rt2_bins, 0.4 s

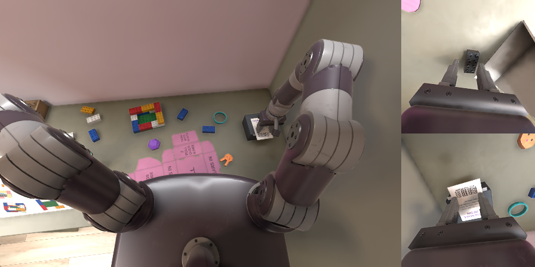R 405 -289 102, 0 0 -100, -6 100 0, 46. L 235 485 53, -6 12 -99, -48 87 14, 43. Base. Head 0 63. Camera 5 1 845, 45 0 -89, 0 -100 0

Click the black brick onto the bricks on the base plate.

0 128 128 128 128 128 128 130 127 137 109 141 134 128 138 128 128 128 128 128
